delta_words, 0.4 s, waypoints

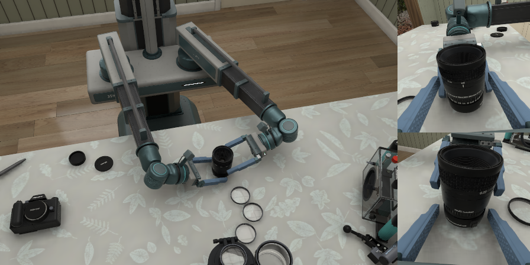R 75 1024 670, 82 43 37, 41 1 -91, 80. L 98 982 680, -90 25 -35, -36 0 93, 80. Camera 1038, 1 77 63, 100 -1 0

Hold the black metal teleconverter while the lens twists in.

R left 61 up 17 near 27 tipaway 2 tipright 4 L right 63 up 18 away 24 tipnear 2 tipleft 4
